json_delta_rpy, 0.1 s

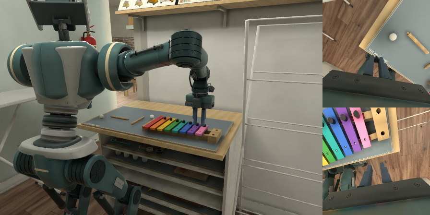R 189 -499 125, 0 0 -100, -21 -98 0, 23. L 339 165 111, 0 0 -100, 24 -97 0, 14. Base. Camera -698 -621 460, 91 30 -29, 30 -95 -2

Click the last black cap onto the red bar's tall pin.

{"left": {"grip": 0.06}, "base": {"forward": 0.1, "left": -1.6, "turn_left": -0.2}}
